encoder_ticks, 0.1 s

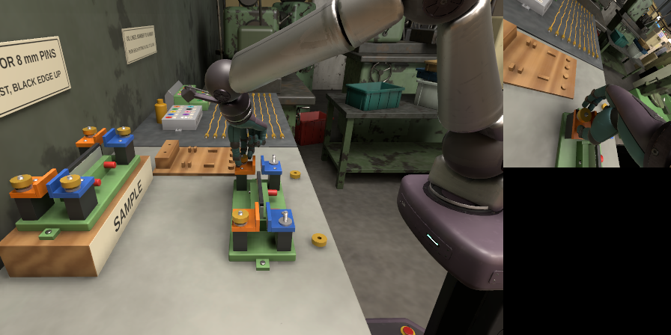R joints -27 42 -51 91 -6 64 99, 506 -173 91, 0 0 -100, -38 -92 0, 37, tips 14 20 124, 24 73 125, 6 73 125, -10 40 62, -22 40 57. Torso joints 624. Base. Camera 502 531 408, -3 -90 -44, -100 2 1
1742,2523,1470,3083,1976,2777,3171,37,14,20,124,24,73,125,6,73,125,-10,40,62,-22,40,57,624,0,0,2048

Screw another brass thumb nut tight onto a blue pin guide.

1739,2513,1466,3083,1971,2780,3164,36,15,21,125,24,73,125,6,73,125,-10,39,64,-22,40,58,624,0,0,2048
